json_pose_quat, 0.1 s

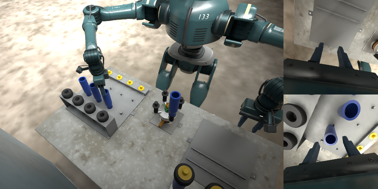R 474 -298 896, -1 -1 -100, -76 -64 2, 65. L 416 367 950, 1 0 -100, -4 -100 0, 40. Base. Camera 868 186 1537, -54 -34 -77, -48 88 -5
{"right": {"position": [0.474, -0.298, 0.896], "rotation": [0.007, 0.907, -0.422, -0.003], "gripper": 0.065}, "left": {"position": [0.416, 0.367, 0.950], "rotation": [0.000, -1.000, 0.018, -0.006], "gripper": 0.040}, "base": [0.000, 0.000, 0.000]}

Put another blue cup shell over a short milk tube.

{"right": {"position": [0.474, -0.298, 0.892]}}
